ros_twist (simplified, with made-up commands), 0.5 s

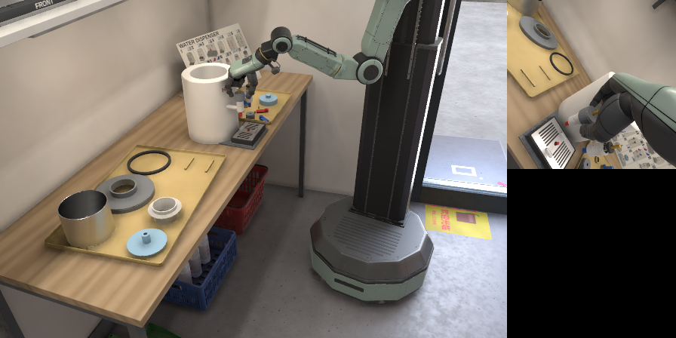R 391 -464 1012, -15 -24 -96, 49 -86 14, 27, tips 19 24 149, 20 88 150, 8 52 90, -13 48 79. Base. Camera 1676 371 1683, -71 -44 -55, -50 86 -4

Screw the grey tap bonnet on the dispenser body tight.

twist: {linear: {x: 0.000, y: 0.002, z: 0.000}, angular: {x: -0.01, y: -0.01, z: 0.94}}
gripper: {position: 0.027}
thumb: {thumb_x: 0.000, thumb_y: 0.000, thumb_z: 0.000}
index: {index_x: 0.000, index_y: 0.000, index_z: 0.000}
middle: {middle_x: 0.000, middle_y: 0.000, middle_z: 0.000}
ring: {ring_x: 0.000, ring_y: 0.000, ring_z: 0.000}
cmd_vel: {linear: {x: 0.000, y: 0.000}, angular: {z: 0.000}}
